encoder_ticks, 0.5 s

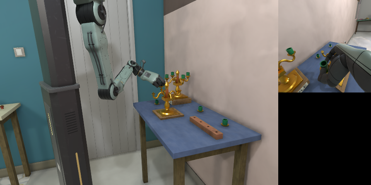R joints -30 6 109 -55 -96 121, 596 70 194, 69 -5 -73, -4 -100 3, 13, tips 24 34 130, 23 76 131, 8 55 75, -14 52 66. Torso joints 724. Base. Camera -294 -857 470, 58 78 -25, 80 -60 -5
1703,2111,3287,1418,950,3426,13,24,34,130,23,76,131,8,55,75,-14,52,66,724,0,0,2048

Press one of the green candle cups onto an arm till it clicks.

1703,2113,3282,1417,956,3432,0,25,43,125,25,65,125,8,55,75,-14,52,67,724,0,0,2048
